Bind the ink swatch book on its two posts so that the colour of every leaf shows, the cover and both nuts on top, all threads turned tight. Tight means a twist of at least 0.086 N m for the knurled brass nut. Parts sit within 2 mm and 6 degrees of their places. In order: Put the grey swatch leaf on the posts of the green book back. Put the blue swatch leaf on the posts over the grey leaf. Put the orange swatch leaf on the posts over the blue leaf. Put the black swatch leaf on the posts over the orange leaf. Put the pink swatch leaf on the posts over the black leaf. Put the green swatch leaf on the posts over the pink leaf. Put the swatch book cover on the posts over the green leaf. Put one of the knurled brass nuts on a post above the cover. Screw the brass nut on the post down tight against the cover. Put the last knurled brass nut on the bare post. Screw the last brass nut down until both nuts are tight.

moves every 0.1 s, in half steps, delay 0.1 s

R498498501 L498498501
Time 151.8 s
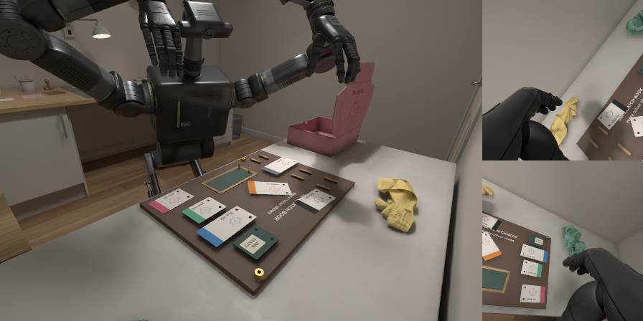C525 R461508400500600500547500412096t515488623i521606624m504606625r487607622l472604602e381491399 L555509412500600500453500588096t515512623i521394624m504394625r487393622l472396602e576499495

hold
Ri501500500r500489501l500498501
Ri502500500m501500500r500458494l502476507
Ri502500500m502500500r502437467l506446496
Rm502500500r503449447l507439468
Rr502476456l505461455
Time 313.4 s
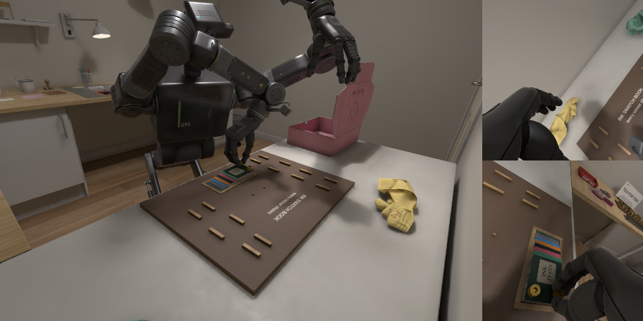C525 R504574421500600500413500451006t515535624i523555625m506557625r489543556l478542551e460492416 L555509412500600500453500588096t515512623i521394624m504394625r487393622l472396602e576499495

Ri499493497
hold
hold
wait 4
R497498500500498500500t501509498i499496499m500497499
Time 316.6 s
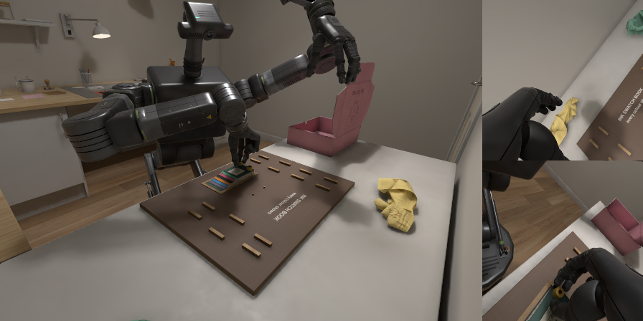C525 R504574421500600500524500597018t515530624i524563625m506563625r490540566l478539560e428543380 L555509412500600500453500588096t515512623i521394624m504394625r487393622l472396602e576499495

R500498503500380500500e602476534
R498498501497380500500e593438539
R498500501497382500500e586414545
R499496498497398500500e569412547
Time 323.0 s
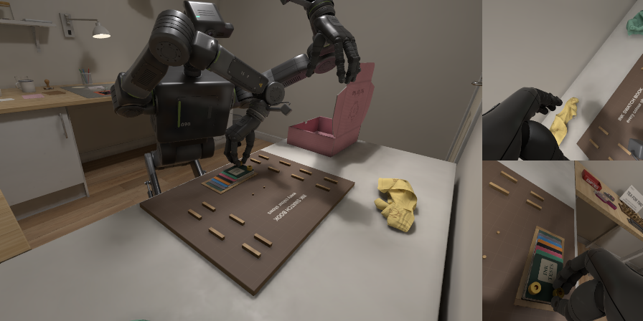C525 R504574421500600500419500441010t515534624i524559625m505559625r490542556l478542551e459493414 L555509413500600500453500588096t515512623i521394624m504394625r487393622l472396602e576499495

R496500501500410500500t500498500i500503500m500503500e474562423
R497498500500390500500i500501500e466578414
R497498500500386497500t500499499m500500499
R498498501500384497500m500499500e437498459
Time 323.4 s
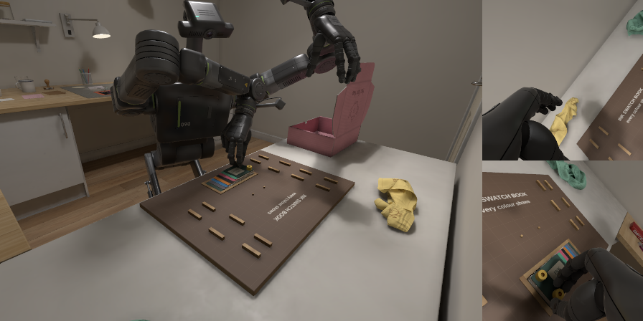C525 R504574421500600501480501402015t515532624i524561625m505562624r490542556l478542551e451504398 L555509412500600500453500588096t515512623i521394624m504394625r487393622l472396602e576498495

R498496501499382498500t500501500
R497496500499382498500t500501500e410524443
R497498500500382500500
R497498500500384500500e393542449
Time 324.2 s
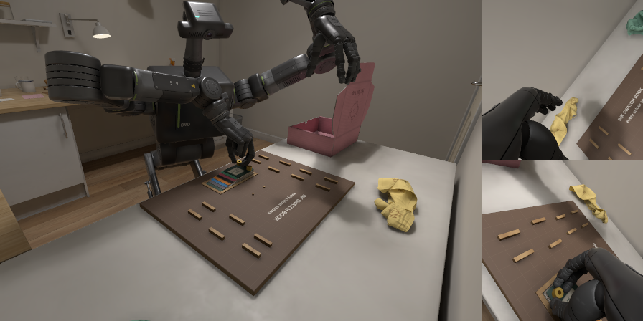C525 R503574421499600500599501486014t515532624i524561625m505561625r490542557l478542551e414515381 L555509412500600500453500588096t515512623i521394624m504394625r487393622l472396602e576499495

R500496500502420499500r500499506l500499503
R500498497502418499500l501498503
R500498497502418499500t500499501i500501501m500501501r500500503l501498503e508580485
R500498500500414500500r500500502e534614487
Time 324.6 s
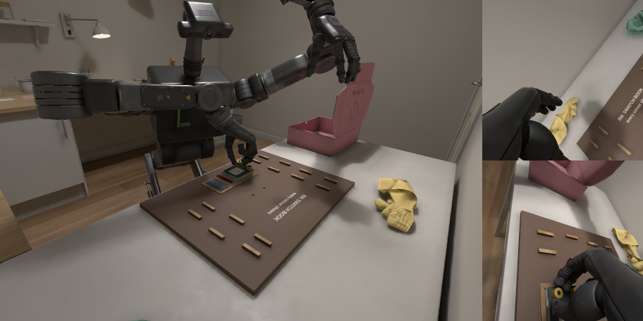C525 R504574421499600500590501543017t515531624i524563625m506563625r490540562l479539556e411526378 L555509412500600500453500588096t515512623i521394624m504394625r487393622l472396602e576499495

R498500501500402500500t500499500r500500502l500500502e558608498
R498500501500390500500r500500502
R498498501499384498500r500500502l500500501
R498498501499380498500r500500502l501500502e598504522
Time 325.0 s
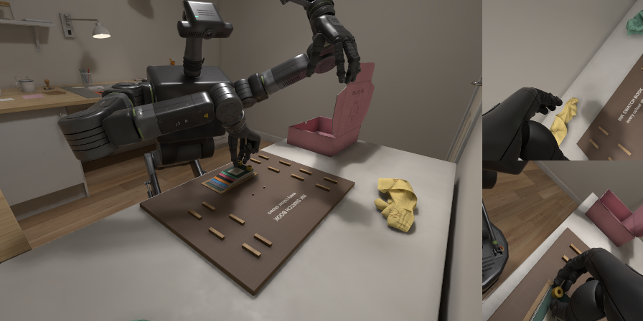C525 R504574421499600500534500594019t515530624i524563626m506564626r490540565l478539558e426542380 L555509412500600500453500588096t515512623i521394624m504394625r487393622l472396602e576499495

R498498501499380498500
R498498501498382501500e596462536
R500498503498382501500e589418543
R498496501497388500500e574402547
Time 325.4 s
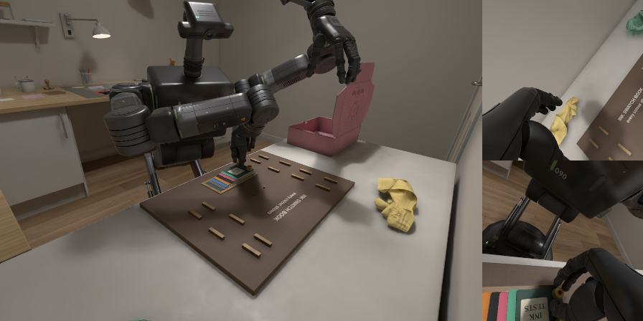C525 R504574421500600500451500587019t515530624i524563626m506564626r490540566l479539560e446534387 L555509412500600500453500588096t515512623i521394624m504394625r487393622l472396602e576499495

R497496500499408498500e555422543
R499498498500438500500e534454531
R499500498500468500500
hold
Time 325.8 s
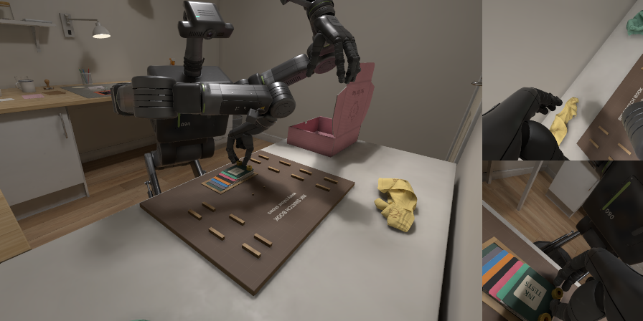C525 R504574421500600500415500553019t515530624i524563626m506564626r490540566l479539560e454523393 L555509413500600500453500588096t515512623i521394624m504394625r487393622l472396602e576499495

R497496500
hold
hold
Ri500498500m500498500
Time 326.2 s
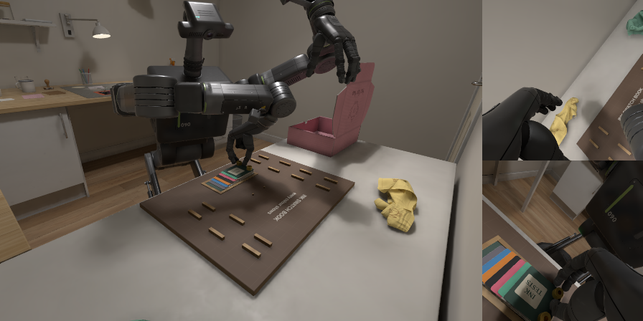C525 R504574421500600500415500553019t515530624i524563626m506564626r490540566l479539560e454523393 L555509413500600500453500588096t515512623i521394624m504394625r487393622l472396602e576499495

R499500498500502500500t500504501i500494500m500494500
R499498498500504500500t500504501i500494500
R497498500500506500500t500505500i500493500m500494500
R497498500499512498500t500507499m500500499
R497498500499522498500t500503499i500497499m500498499
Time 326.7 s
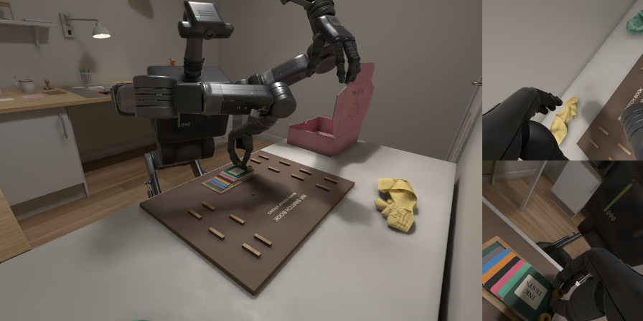C525 R504574421500600500417500556010t515533625i524557626m506559626r490540566l479539560e453523392 L555509413500600500453500588096t515512623i521394624m504394625r487393622l472396602e576499495

R497498500500544500500t501508498i499496498m500495498r500500499l500501499
R496498501500568500500t502512496i498493497m500491497r500500497l500500498e458500475
R496498501500588500500l501500497
R497498500502604499500t502513496r500500497l501500497e419490464
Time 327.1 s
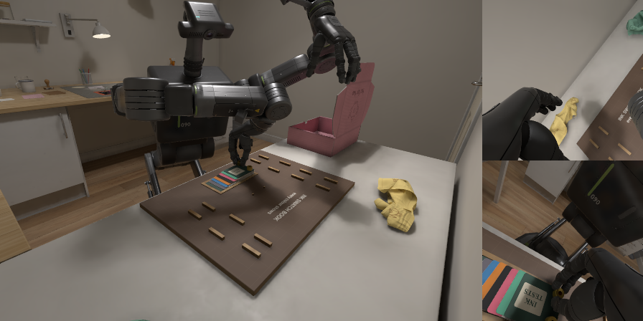C525 R504574421500600499444501583007t515535625i524556626m507559626r490540564l479539558e444523388 L555509412500600500453500588096t515512623i521394624m504394625r487393622l472396602e576499495

R497498500502614499500t502515495i499493497m499491496r500500497
R496498501499616498500t502516494i498492497r500500497l500500497e400476472
R496498501499616498500r500500497e402464484
R496496501500612497500m500491496r500500497l500500498e412446499
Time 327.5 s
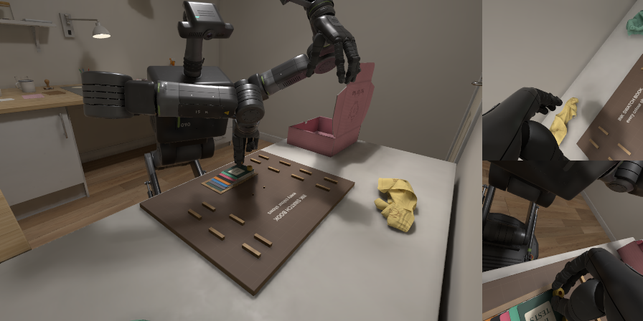C525 R503574421499600499523501597006t515536624i524556625m506558626r490540561l479539555e424518382 L555509412500600500453500588096t515512623i521394624m504394625r487393622l472396602e576499495

R498498501500610497500r500501497l500501498
R498498501499604498500e452400536
R498496501500596500500
R498498504500584500500t501515495r500501499l500501499e516354596
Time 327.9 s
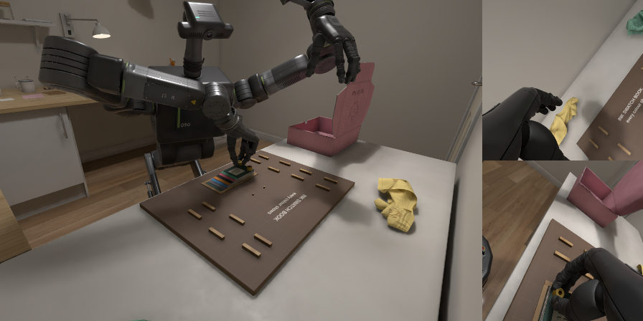C525 R503574421499600499585501553007t516536624i524556626m507558626r490541558l479540553e414497389 L555509412500600500453500588096t515512623i521394624m504394625r487393622l472396602e576499495

R498498504500578500500
R497496503499558498500
R497496500499536498500r499501499l500501499
R499498498500524500500e531466561
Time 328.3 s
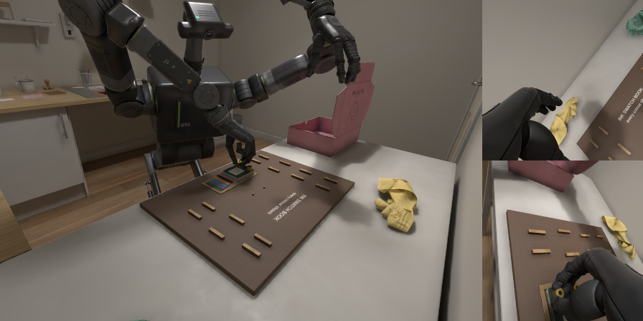C525 R503574422499600500600501507007t516535624i524556626m507558626r490541557l478541552e423472415 L555509413500600500453500588096t515512623i521394624m504394625r487393622l472396602e576499495

R497500500500520500500e522480539
R496500501500518500500e513490521
R497498503500520500500
R498498501500522500500
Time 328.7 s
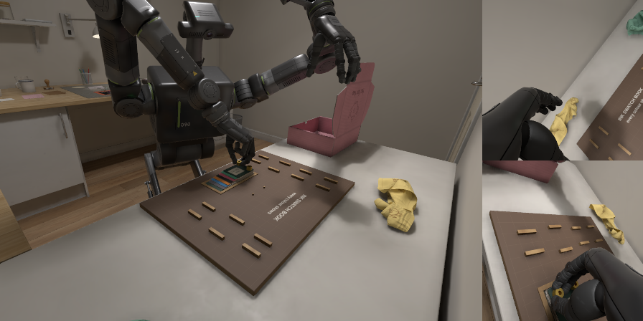C525 R503574422499600500600501492007t516535624i524556626m507558626r490542556l478542551e425469420 L555509413500600500453500588096t515512623i521394624m504394625r487393622l472396602e576499495

R499498498502522499500
R500498500500520500500
R498498501500520500500
R498498501499520498500
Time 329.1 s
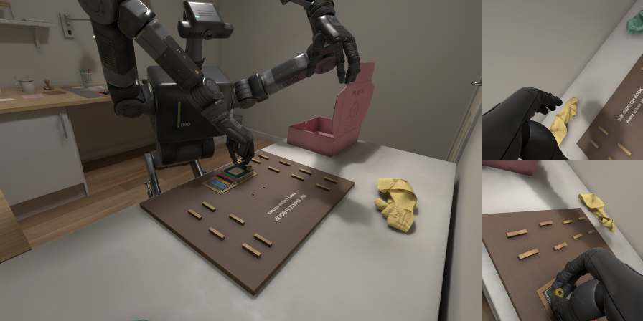C525 R503574421499600500597501477007t516535624i524556626m507558626r490542556l478542551e424471416 L555509412500600500453500588096t515512623i521394624m504394625r487393622l472396602e576499495

R498498501499536498500e507514481
R498498501500568500500e522526471
R498498501500592500500e545538467
R500500500500606500500e568550469
